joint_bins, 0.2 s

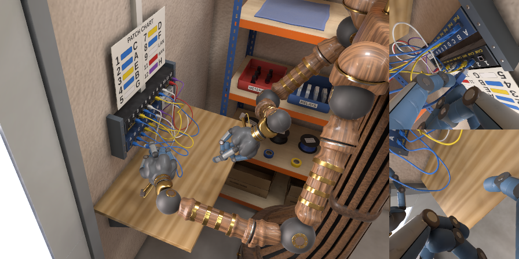R joints -13 36 -72 116 -6 -115 -84, 454 264 264, 65 14 -75, -75 28 -60, 0, tips 0 18 153, 75 0 179, 0 -24 111, -25 0 179. L joints 90 38 -83 94 -63 59 20, 700 343 287, 58 -81 -9, 80 59 -13, 0, tips 0 -33 116, 11 1 179, 0 8 148, -11 0 179. Torso joints 483. Base. Camera 266 1226 1254, 22 -72 -66, -94 -34 5

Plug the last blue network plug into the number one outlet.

128 128 128 128 128 128 128 0 128 127 129 128 128 128 128 128 128 128 128 128 121 123 133 131 126 117 119 0 128 128 128 128 128 128 128 128 128 128 128 128 128 128 128 128
